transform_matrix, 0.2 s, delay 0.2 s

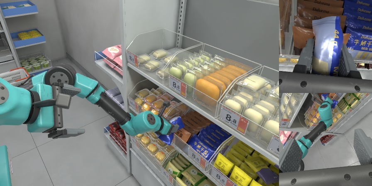R 407 -251 506, 81 15 -56, -26 -77 -58, 94. L 866 -117 124, 85 -1 -53, 3 -100 6, 39. Camera 334 -679 839, 43 70 -57, 85 -52 0
right matrix: 0.525 -0.257 0.811 0.407 -0.614 -0.775 0.151 -0.251 0.590 -0.577 -0.565 0.506; gripper: 0.094
left matrix: 0.530 0.027 0.847 0.866 0.061 -0.998 -0.006 -0.117 0.846 0.055 -0.531 0.124; gripper: 0.039

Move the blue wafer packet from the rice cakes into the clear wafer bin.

right matrix: 0.525 -0.257 0.811 0.407 -0.614 -0.775 0.152 -0.251 0.589 -0.578 -0.565 0.506
left matrix: 0.464 -0.027 0.886 0.936 0.042 -0.998 -0.052 -0.117 0.885 0.061 -0.462 0.124; gripper: 0.038
